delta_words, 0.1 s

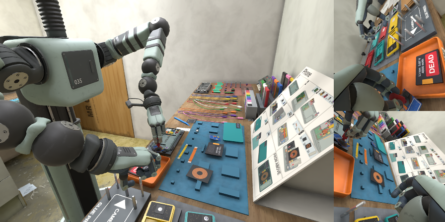R -70 289 297, 18 98 9, 86 -21 46, 29, tips 13 11 91, 13 67 91, 6 37 62, -8 34 55. L -53 309 498, 9 99 -8, -25 10 96, 5, tips 12 -30 105, 19 -48 105, 5 -48 105, -9 -36 47. Base. Camera 381, -2 38 93, 100 6 0

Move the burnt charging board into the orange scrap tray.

R right 0 open 1t500499500i500500500m500500500r500500500 L left 1 near 11 cw 9 tipright 1 close 5t501491498i499506498m500504498r500500500 B500500500
